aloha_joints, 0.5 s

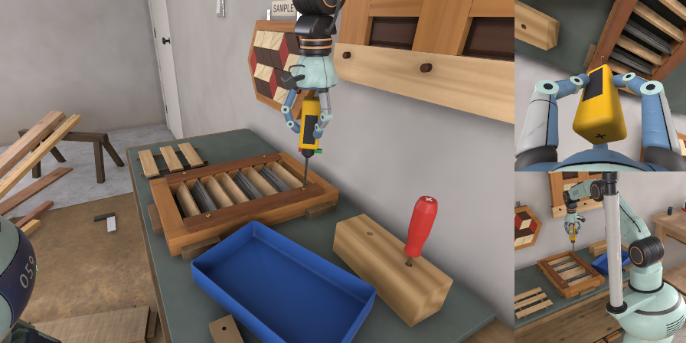R joints -2 46 63 0 63 -82, 637 19 993, 3 0 -100, 10 99 0, 41, tips 0 -27 146, 22 14 144, -27 16 146. Torso joints 304. Base. Camera 268 -468 1207, 39 79 -47, 90 -44 0
[-0.031, 0.800, 1.105, -0.008, 1.105, -1.432, 0.29, 0.000, -0.027, 0.146, 0.022, 0.014, 0.144, -0.027, 0.016, 0.146, 0.304, 0.000, 0.000, 0.000]

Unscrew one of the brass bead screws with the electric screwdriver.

[-0.030, 0.815, 1.097, -0.006, 1.108, -1.435, 0.18, -0.001, 0.001, 0.132, -0.007, -0.004, 0.127, 0.007, -0.004, 0.125, 0.303, 0.000, 0.000, 0.000]
